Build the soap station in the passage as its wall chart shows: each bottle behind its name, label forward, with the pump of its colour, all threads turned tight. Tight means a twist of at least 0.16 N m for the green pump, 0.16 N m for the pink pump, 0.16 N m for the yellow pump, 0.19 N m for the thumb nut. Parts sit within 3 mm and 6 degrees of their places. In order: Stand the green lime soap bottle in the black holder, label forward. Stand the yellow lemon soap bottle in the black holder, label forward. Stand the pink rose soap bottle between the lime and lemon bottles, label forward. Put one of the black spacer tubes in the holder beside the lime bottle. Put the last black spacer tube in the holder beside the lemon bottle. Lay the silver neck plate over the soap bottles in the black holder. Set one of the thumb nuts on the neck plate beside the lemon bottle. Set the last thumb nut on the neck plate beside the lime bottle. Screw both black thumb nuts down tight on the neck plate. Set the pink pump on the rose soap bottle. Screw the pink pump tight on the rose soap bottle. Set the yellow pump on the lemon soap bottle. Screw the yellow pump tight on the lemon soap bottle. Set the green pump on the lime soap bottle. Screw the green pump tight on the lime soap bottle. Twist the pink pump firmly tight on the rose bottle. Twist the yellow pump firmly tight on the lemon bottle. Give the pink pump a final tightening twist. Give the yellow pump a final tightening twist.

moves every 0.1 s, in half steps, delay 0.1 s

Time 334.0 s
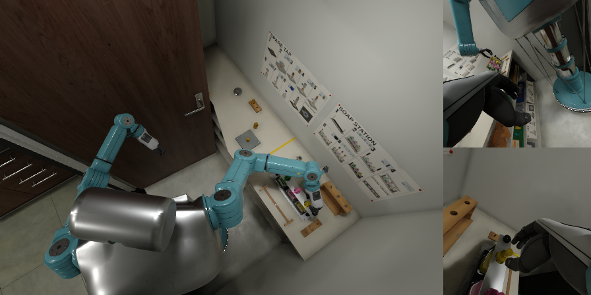C570 R601793283501600497528497404032t515523624i524571626m506570625e520744318 L414779349503600498413503549045t516483625i524424626m506423626e371730299

R500536500
hold
hold
hold
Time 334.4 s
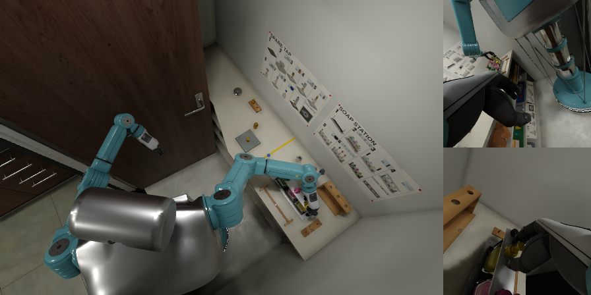C570 R601800283501600497528497404032t515523624i524571626m506570625e520745317 L414779349503600498413503549045t516483625i524424626m506423626e371730299

hold
R502502500t500503500i500496499m500498500
Rt500505500i500494499m500496500
Ri500495500m500496500
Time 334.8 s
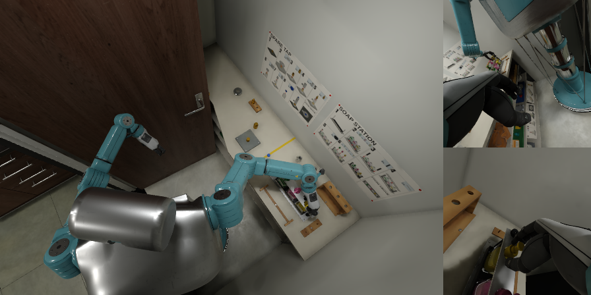C570 R601800283501600497528497404031t515524624i524570625m506570625e520745317 L414779349503600498413503549045t516483625i524424626m506423626e371730299

R500500500500502500500t500501500i500501500m501500500
R500500502500506500500t501505498i500499499m500499499
R500500502500510500500t501511497i499495498m500496498
R500500500500512500500t502517495i499491498m499492497
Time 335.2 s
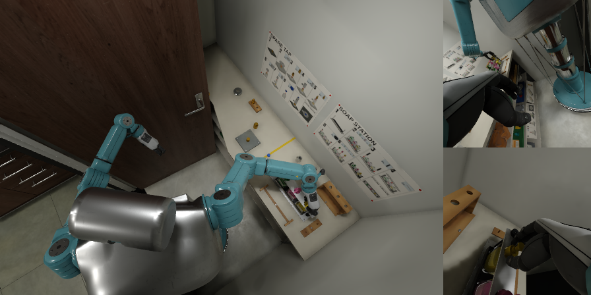C570 R601800283501600497526497404024t515528624i524567625m506567625e521745317 L414779349503600498413503549045t516483625i524424626m506423626e371730299

R500500500500512500500t501513497
Rm500494499
Rt501511497i499494499m500495499
Rt501510497m500496499
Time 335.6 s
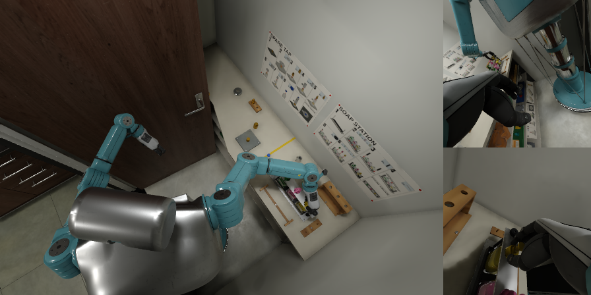C570 R601800283501600497519497402019t515531623i524565625m506565624e523744317 L414779349503600498413503549045t516483625i524424626m506423626e371730299

Rt501508498i499495499m500497499
Rt501505498i499497499m500498499
R500498498t500502500i500499500m500499500
Rt500499500i500501500m500501500
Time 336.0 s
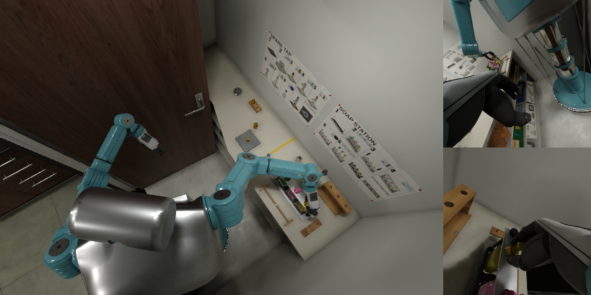C570 R601800283501600497519497402020t515530623i523566625m506565624e523744317 L414779349503600498413503549045t516483625i524424626m506423626e371730299

Ri500501500
R500496500t500499500i500502500m500502500
R500474500t500498500i500503500m500503500
R498450502t500494500i500506500m500506500
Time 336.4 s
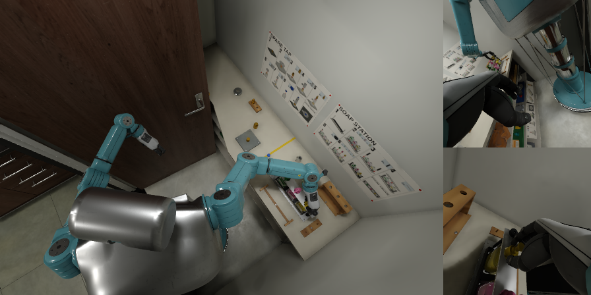C570 R601799283501600497519497402023t515529624i524567625m506567625e523744317 L414779349503600498413503549045t516483625i524424626m506423626e371730299

R496432503t500487500i500511500m500511500
R491424505t500483500i500515500m500515500
R472428514500496500500i500511500
R451438526498492502500
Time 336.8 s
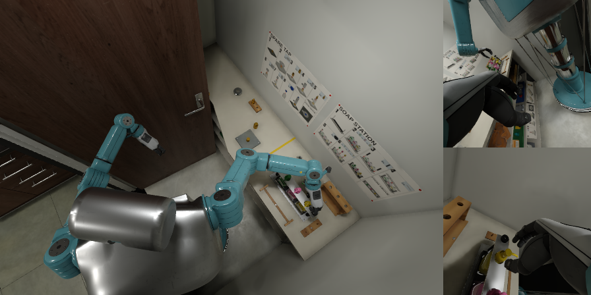C570 R600786284501600497519497402046t515517624i524578625m506578625e522740321 L414779349503600498413503549045t516483625i524424626m506423626e371730299

R438448534498490502500
R433456538500490500500
R429462539500490500500
R429466537498490502500m500500501
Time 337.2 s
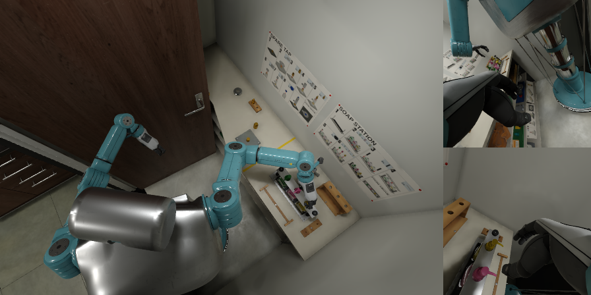C570 R588774290501600497526497404059t515510624i524584625m506584625e509737327 L414779349503600498413503549045t516483625i524424626m506423626e371730299

R442474531500492502500
R457482525500494502500
R474490514
R487496508
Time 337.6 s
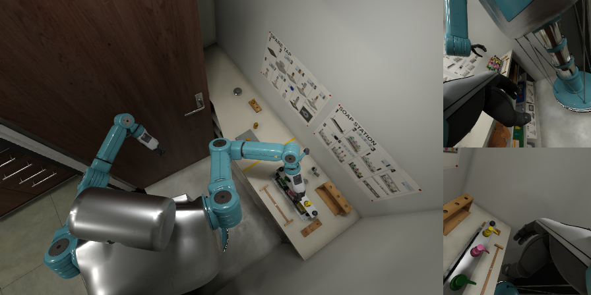C570 R575768298501600497533497406059t515510624i524584625m506584626e494734330 L413779349503600498413503549045t516483625i524424626m506423626e371730299

R496498503500500500500
hold
R500500500
hold
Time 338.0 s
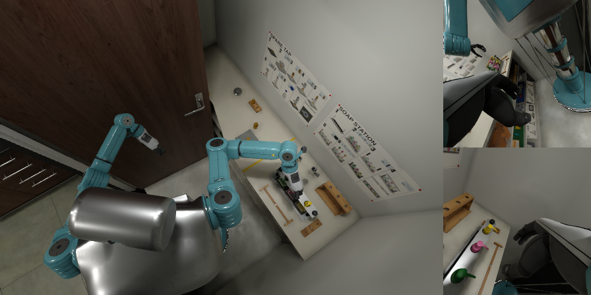C570 R574767298501600497533497406059t515510624i524584625m506584626e493734330 L414779349503600498413503549045t516483625i524424626m506423626e371730299

hold
R508506487500480500500
R517514475500460500500
R523520464502442502500
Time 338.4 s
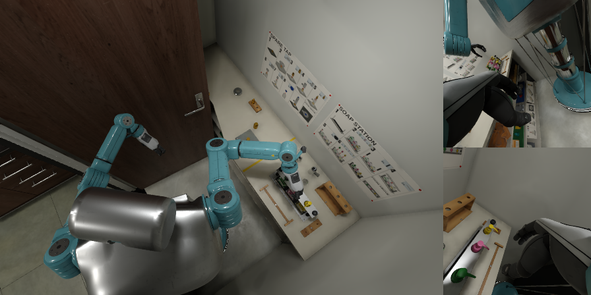C570 R575768297501600497542497409059t515510624i524584625m506584626e492737328 L414779349503600498413503549045t516483625i524424626m506423626e371730299

R528522457502432502500
R532524455502428500500
R532524455500428500500
R530522455500428498500
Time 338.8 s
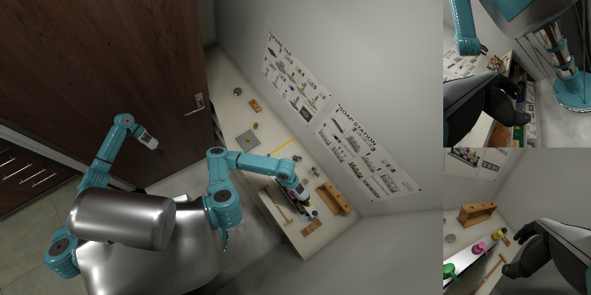C570 R581773288501600499580499440059t515510624i524584625m506584626e494747318 L414779349503600498413503549045t516483625i524424626m506423626e371730299

R530522455502426498500
R532522455502426500500
R532522457502426500500
R530524459502426500500
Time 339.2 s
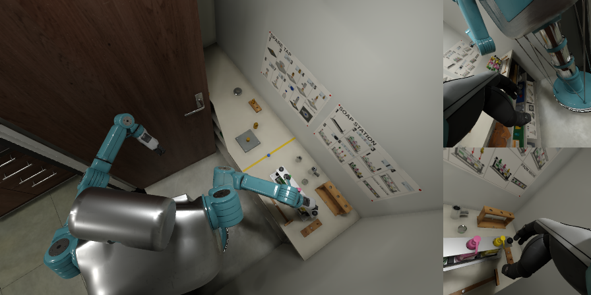C570 R586778279502600499599498483059t515510624i524584625m506584626e500758304 L413779349503600498413503549045t516483625i524424626m506423626e371730299

R528522459502430498500
R523518464502442498500
R518514475502458500500
R510508486502474500500
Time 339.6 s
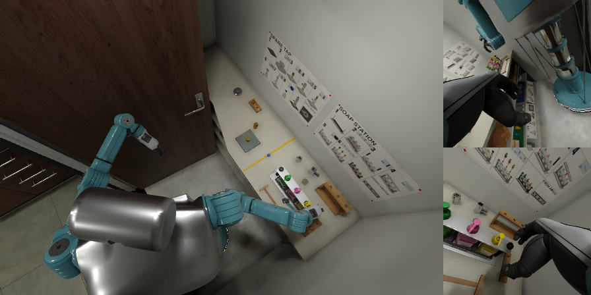C570 R593782269503600501593497536059t515510624i524584625m506584626e511765278 L414779349503600498413503549045t516483625i524424626m506423626e371730299

R505504495502488500500
R502502498500496500500
R500500500
hold
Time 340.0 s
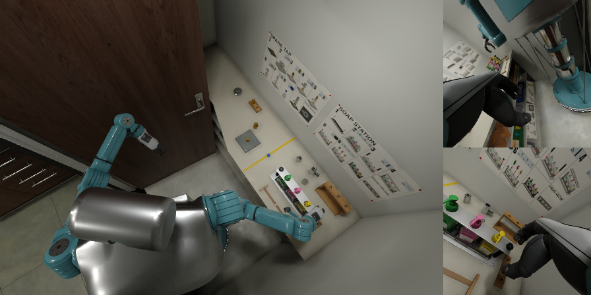C570 R594783268503600501590497544059t515510624i524584625m506584626e512765276 L414779349503600498413503549045t516483625i524424626m506423626e371730299

hold
hold
R498502516500518500500t500507501i500494500m500494500
R495502537500538500500t500513501i500489500m500488500
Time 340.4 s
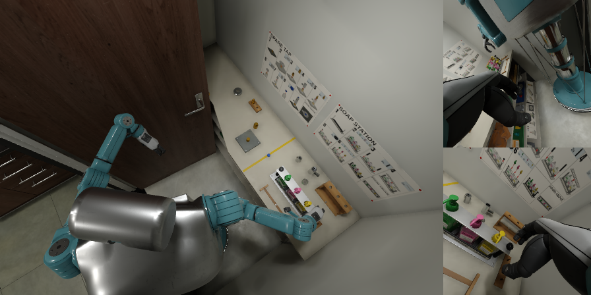C570 R594783268503600501590497543059t515510624i524584625m506584626e511765278 L414779349503600498413503549045t516483625i524424626m506423626e371730299

R494502555500556500500i500488500m500488499
R491504564500566500500t501507499i500497500m500496499
R492504568500570500500t500500499i500499500m500498500
R492504568498572500500t500502499i500498500m500499500
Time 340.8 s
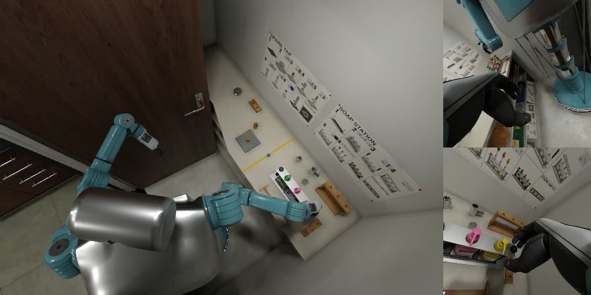C570 R593784280503600501600497502036t515522624i524574625m506573625e502759300 L414779349503600498413503549045t516483625i524424626m506423626e371730299

R492504568498572500500t501513498i499492499m500493499
R492506566498570500500t500500501i500498500m500498500
R495508559498562498500t500503500i500497500m500497500
R495514547498550498500t499494501i501502500m500502500
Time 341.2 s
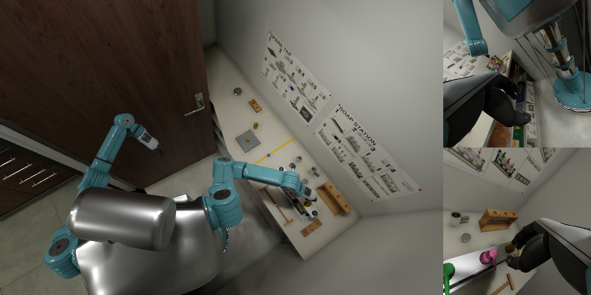C570 R591785293502600499590498456025t516528623i523569625m506569625e498748318 L414779349503600498413503549045t516483625i524424626m506423626e371730299

R498536527500530498500m500502500
R499556508
R500564500t500499500
R500558498
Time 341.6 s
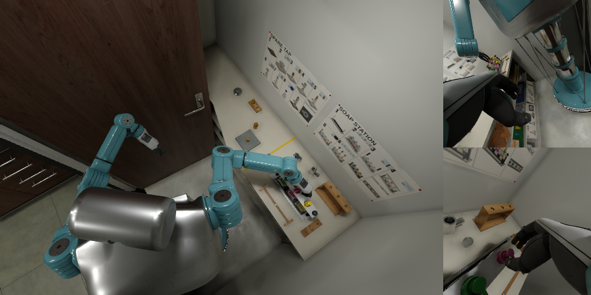C570 R591794299503600498577496436033t515523624i524571625m506571625e497744322 L414779349503600498413503549045t516483625i524424626m506423626e371730299

R500534500
hold
R498500500
hold
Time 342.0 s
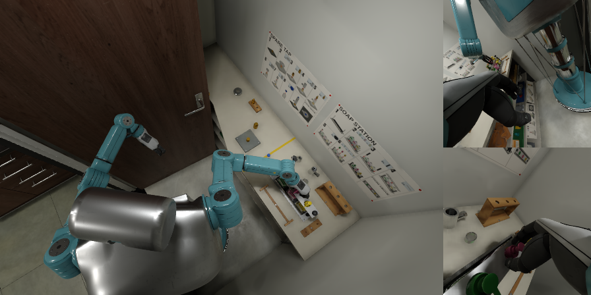C570 R591800299503600498577496436033t515523624i524571625m506571625e497745321 L414779349503600498413503549045t516483625i524424626m506423626e371730299

R500500500t500503500i500498500m500498500
Rt500505500i500496500m500496500
R500500498
Rt500503500i500496500m500496500
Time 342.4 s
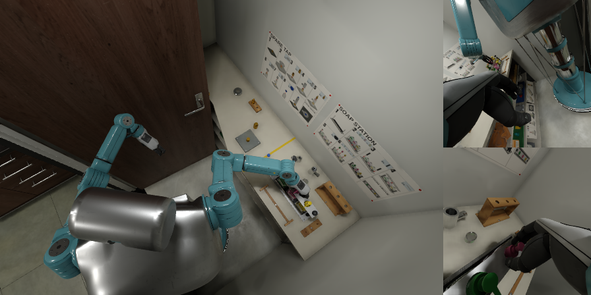C570 R591800299503600498577496436029t515525624i524569625m506569625e497745321 L414779349503600498413503549045t516483625i524424626m506423626e371730299

Rt500503500i499499500m500499500
Rt501510497i499496499m500496498
Rt501515496i499493499m500494498
Rt501510497i499495499m500496499
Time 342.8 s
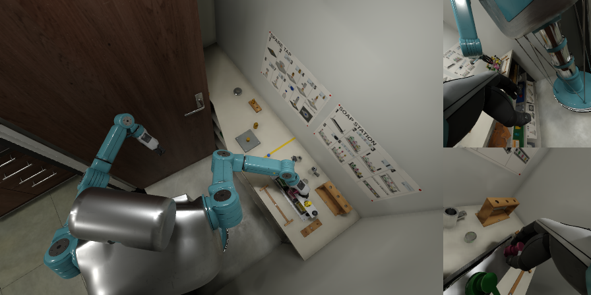C570 R591800299503600498577496436020t515530624i524566625m506565624e497745321 L414779349503600498413503549045t516483625i524424626m506423626e371730299

Ri499494499
R500500500500506500500t500507498i499495498
R500500500500512500500t500506499i500496499
R500500500500516500500t501505499m500498500
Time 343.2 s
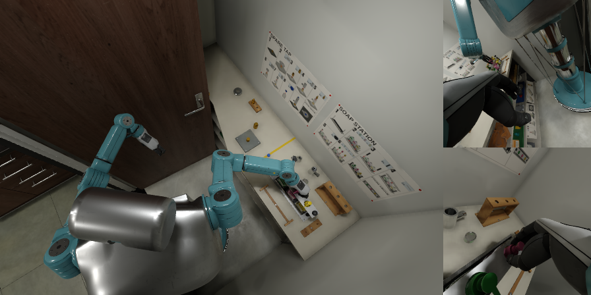C570 R591800299503600498576496435019t515531624i524566625m506565624e497745321 L414779349503600498413503549045t516483625i524424626m506423626e371730299

R500498500498514500500m500499500
R500498500498508500500t501505499i499498500
R500500500500504500500t501504499
Rt501503499
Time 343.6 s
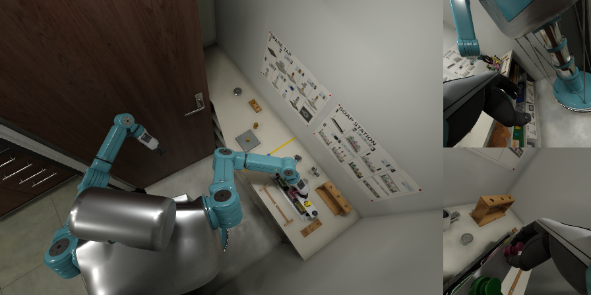C570 R591800299503600497569496428020t515530624i524566625m506565625e499743323 L414779349503600498413503549045t516483625i524424626m506423626e371730299

R500500500t501502499i500498499m500500499
Rt501502500m500500499
Rt500501500i500499500m500500501
R500498500t499500500i500501500m500500501
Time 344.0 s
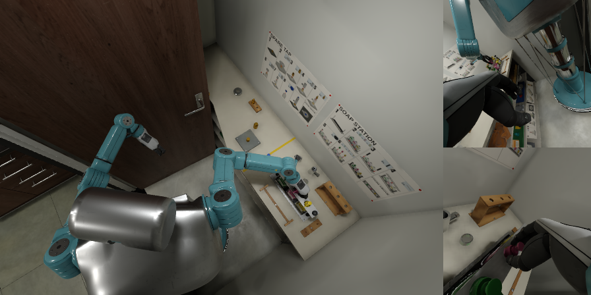C570 R591800299503600497569496428021t515529624i524566625m506565624e499743323 L414779349503600498413503549045t516483625i524424626m506423626e371730299

Rt500499500i500502500m500501500
R500494500t500498500i500502500m500502500
R500476500t500498500i500503500m500503500
R500454500t500494500i500506500m500506500
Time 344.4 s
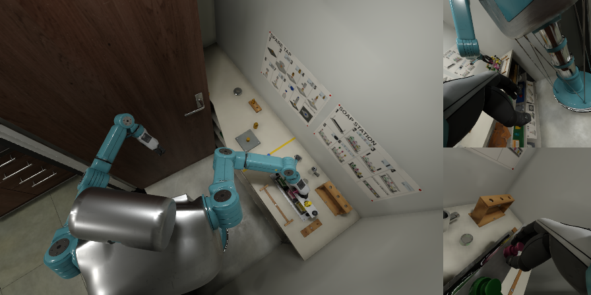C570 R591799299503600497569496428025t515527624i524568625m506567625e499743323 L414779349503600498413503549045t516483625i524424626m506423626e371730299

R500438498500498500500t500489500i500510500m500511500
R499432494500492502500t500484500i500514500m500515500
R501442478500474502500m500512500
R502458459500454502500
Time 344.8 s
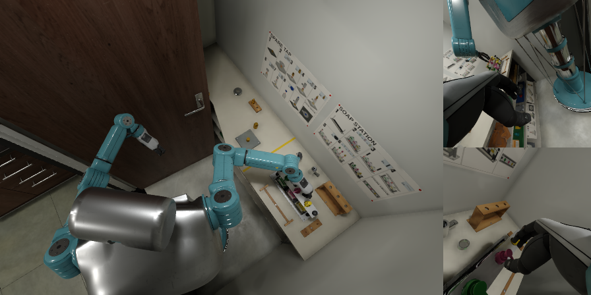C570 R590786298502600498573497431050t515515624i524580625m506580625e499740326 L414779349503600498413503549045t516483625i524424626m506423626e371730299

R502474443500440500500
R501482437500434500500
R501488437500430500500
R503492439500428500500
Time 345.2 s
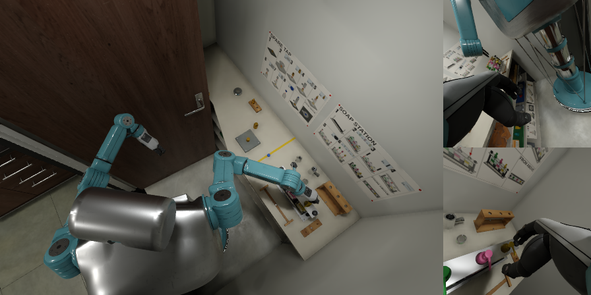C570 R590780286503600499595497469059t515510624i524584625m506584625e501751314 L414779349503600498413503549045t516483625i524424626m506423626e371730299

R503496439502428500500
R503498441502432500500
R503500451502444500500
R501500465500460500500
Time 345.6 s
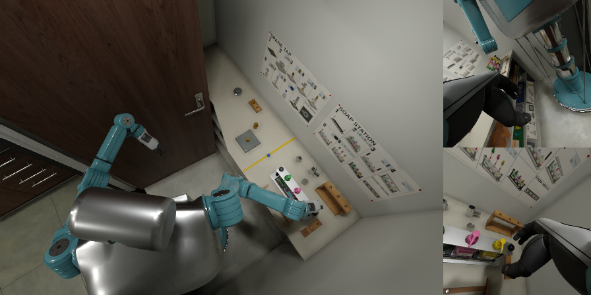C570 R591779273503600500598497520059t515510624i524584625m506584625e509762292 L414779349503600498413503549045t516483625i524424626m506423626e371730299

R499500482500476500500
R501502492
R501502496502496500500
hold
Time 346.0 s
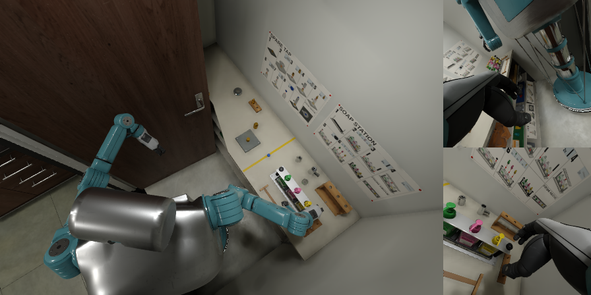C570 R591779270503600501594496535059t515510624i524584625m506584625e512763287 L414779349503600498413503549045t516483625i524424626m506423626e371730299

R500500500
hold
hold
R508504511498522500500t500507500i500494500m500495500
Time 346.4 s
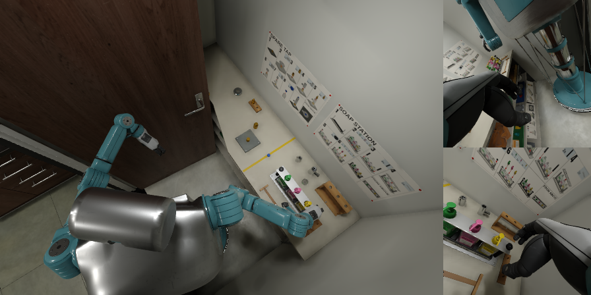C570 R591779270504600502594496535059t515510624i524584625m506584625e512763287 L414779349503600498413503549045t516483625i524424626m506423626e371730299

R515508522498544502500t500512500i500489500m500489500
R521510529500560500500t500512500i500488500m500488500
R523512533500570500500t501503500i500499500m500499500
R525516535500574500500t501513498i499494499m500495499
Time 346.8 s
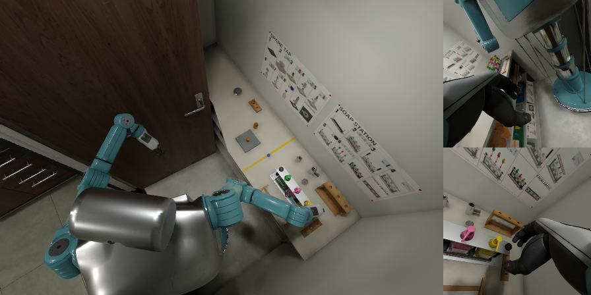C570 R594781274503600500600497502037t515521624i524573625m506573625e509758302 L414779349503600498413503549045t516483625i524424626m506423626e371730299

R525516535498574500500t500502500i500498500m500497500
R525518535498568498500t500506499i500495499m500495499
R523522531498558498500t501514496i499490498m500491498
R513540518498536498500t500497501i500500501m500500501
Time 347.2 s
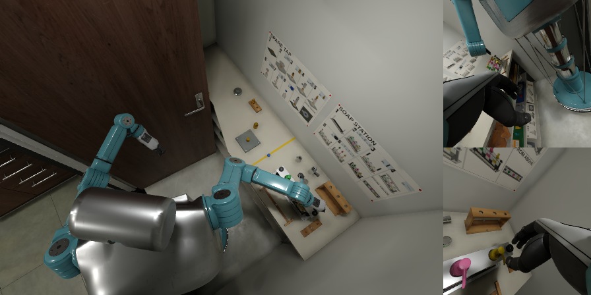C570 R600785281503600499587497452028t515527623i524570625m506570624e510746319 L414779349503600498413503549045t516483625i524424626m506423626e371730299

R505558507500516498500i500503501
R500566500500504500500
R500558498
R498536500
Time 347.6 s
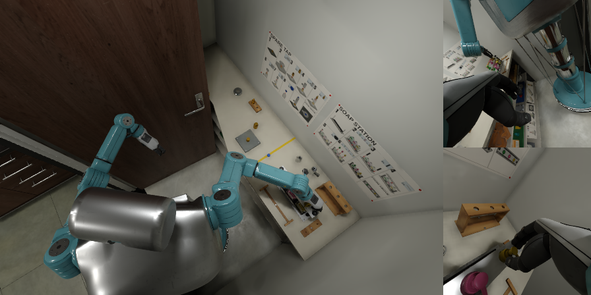C570 R601797283503600498581497442032t515524625i523570625m506570626e510748317 L414779349503600498413503549045t516483625i524424626m506423626e371730299

hold
hold
hold
Rt500506500i500495500m500494500
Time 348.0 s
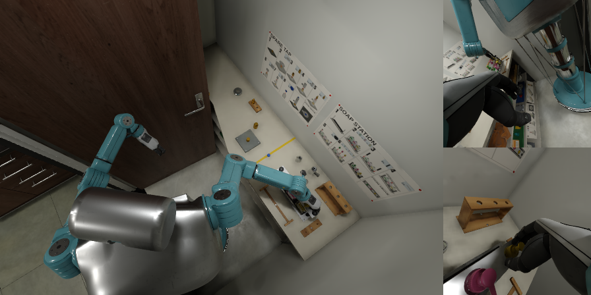C570 R601800283503600498581497442032t515523625i524571625m506571626e509748317 L414779349503600498413503549045t516483625i524424626m506423626e371730299

R502500500
Ri500495500
Rt500504499i500499500m500498499
Rt500501500i500499500
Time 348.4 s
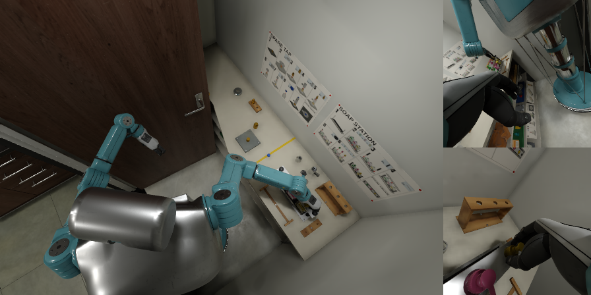C570 R601800283503600498581497442022t515528625i524566625m506566626e510748317 L414779349503600498413503549045t516483625i524424626m506423626e371730299

Ri500499500
R500498500500498500500i500498500
R500498500500494500500
R500500500500492500500m501499500
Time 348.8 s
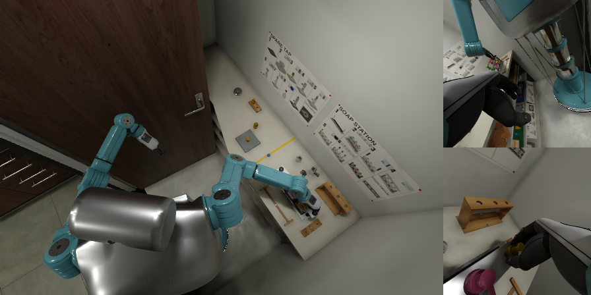C570 R601800283503600498582497442022t515528625i524566626m506565625e510748317 L414779349503600498413503549045t516483625i524424626m506423626e371730299

R500500500500490500500t500501499
hold
R500500500500496500500m500499500
Rt500502499i500498499
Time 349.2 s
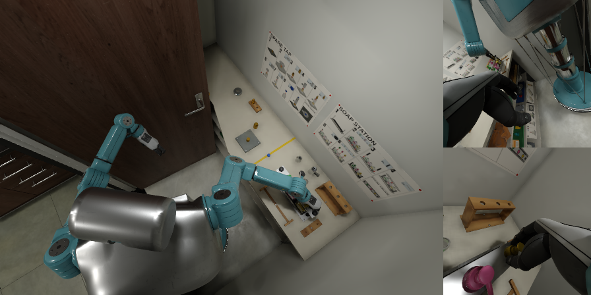C570 R601800283503600498585497447022t515528624i524565626m507565625e509749315 L414779349503600498413503549045t516483625i524424626m506423626e371730299

hold
hold
Ri500499500m499500500
Rt499495500i500507500m499507500
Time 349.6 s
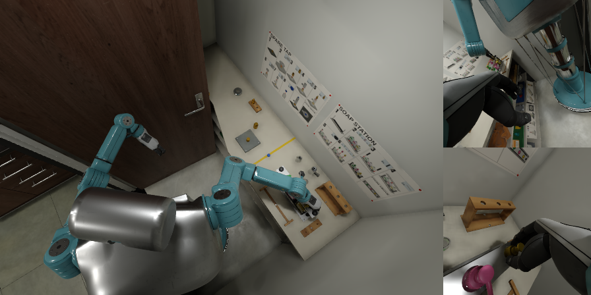C570 R601800283503600498585497448022t515528624i524564625m507565625e509750315 L414779349503600498413503549045t516483625i524424626m506423626e371730299

R500498500t499488500i501514500m499515500
Rt500481500i500519500m500518500
R500498500t500481500i500518500m500517500
R500486500i499512500m501511500
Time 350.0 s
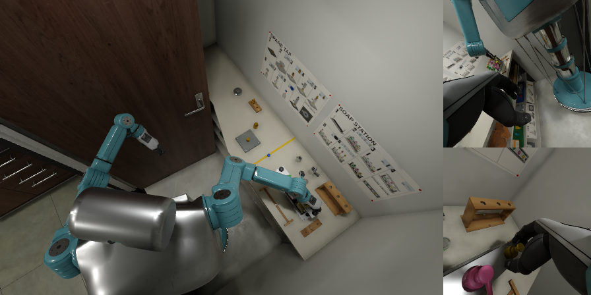C570 R601800283503600498585497448045t515517624i525577625m506578626e509750315 L414779349503600498413503549045t516483625i524424626m506423626e371730299

R500466498m500509500
R502444498
R500432498500498500500m500502500
R493432491500486500500m500499500
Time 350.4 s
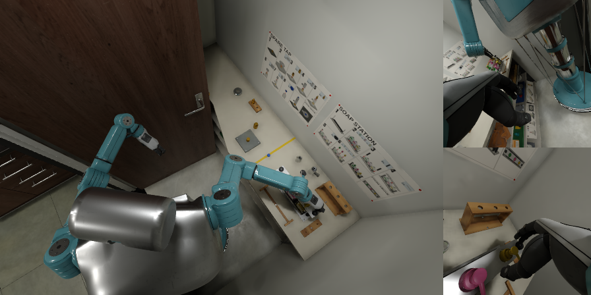C570 R601793283503600498585497448070t515505624i524589625m506590625e509748317 L414779349503600498413503549045t516483625i524424626m506423626e371730299

R485442478500466500500m500499500
R477456469500450502500
R472468462500438502500
R472476460502432500500
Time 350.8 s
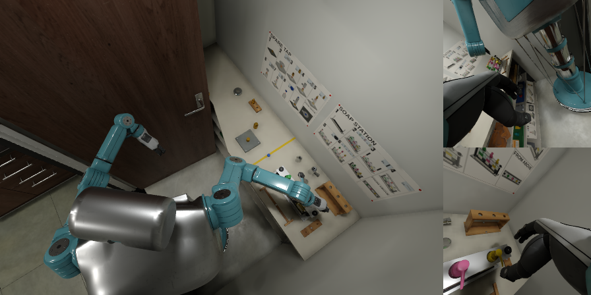C570 R597779278503600499596497473070t515504624i524589625m506590625e510753310 L414779349503600498413503549045t516483625i524424626m506423626e371730299

R471482458502430500500
R474488461500438500500
R479492469500452500500
R485498480500470500500
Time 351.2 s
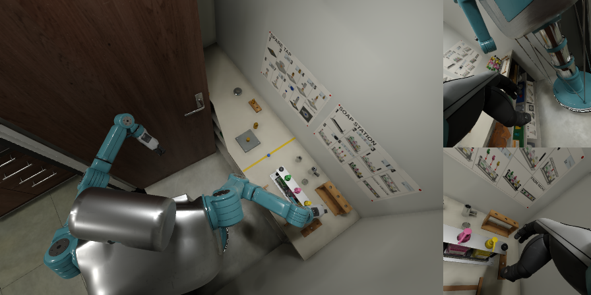C570 R591776270504600500598496521070t515504624i524589625m506590625e513761293 L414779349503600498413503549045t516483625i524424626m506423626e371730299

R493500491500484500500
hold
R500500498
R500500498502500502500
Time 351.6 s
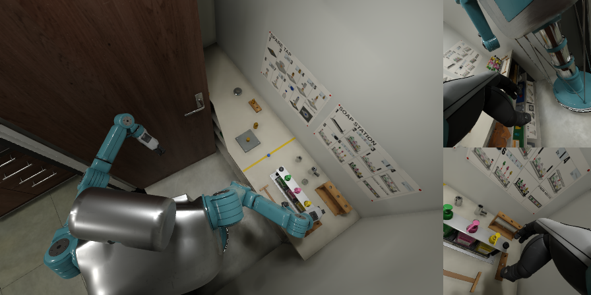C570 R590775268504600501595496531070t515504624i524589625m506590625e514762290 L414779349503600498413503549045t516483625i524424626m506423626e371730299

hold
hold
hold
hold
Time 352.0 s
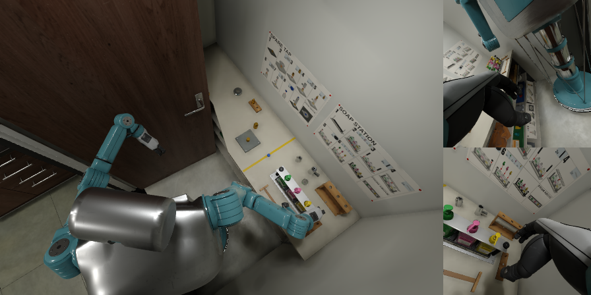C570 R590775268503600502595496532070t515504624i524589625m506590625e514762290 L414779349503600498413503549045t516483625i524424626m506423626e371730299

hold
hold
hold
hold
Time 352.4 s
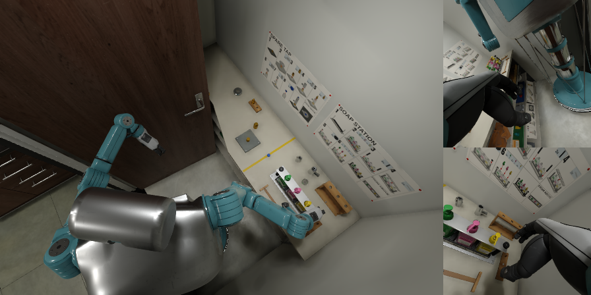C570 R590775268503600502595496532070t515504624i524589625m506590625e514762290 L414779349503600498413503549045t516483625i524424626m506423626e371730299

hold
hold
hold
hold
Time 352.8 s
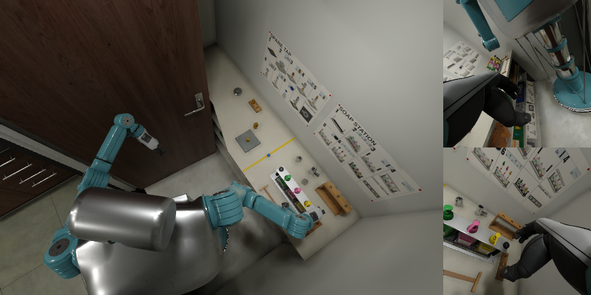C570 R590775268503600502595496531070t515504624i524589625m506590625e514762290 L414779349503600498413503549045t516483625i524424626m506423626e371730299

hold
hold
hold
hold
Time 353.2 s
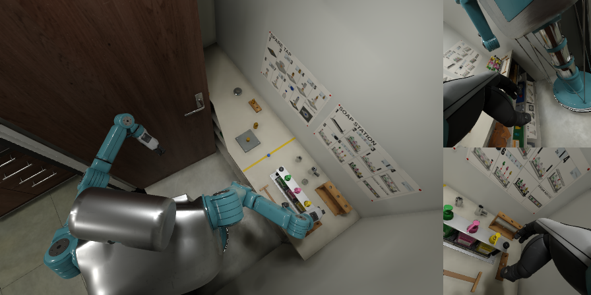C570 R590775268503600502595496531070t515504624i524589625m506590625e514762290 L414779349503600498413503549045t516483625i524424626m506423626e371730299

done
